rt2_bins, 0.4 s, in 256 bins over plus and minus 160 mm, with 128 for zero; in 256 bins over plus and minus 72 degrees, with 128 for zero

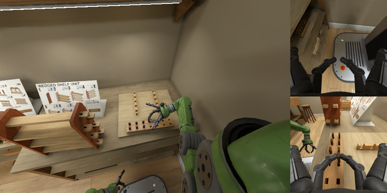R 484 -180 890, 12 90 -41, 99 -13 0, 126, tips 19 -102 130, 18 101 130, -18 10 146, -18 -10 146. L 182 92 544, 0 -71 -71, -100 0 0, 126, tips 18 100 131, 18 -101 130, -18 -13 146, -18 12 146. Base. Head -18 48. Camera 107 -26 1558, 64 -21 -74, -31 -95 0

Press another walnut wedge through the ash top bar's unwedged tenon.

0 143 196 180 125 128 124 0 128 128 128 128 128 128 128 128 128 128 128 128 128 128 128 128 128 128 0 128 128 128 128 128 128 128 128 128 128 128 128 128 128 128 128 128
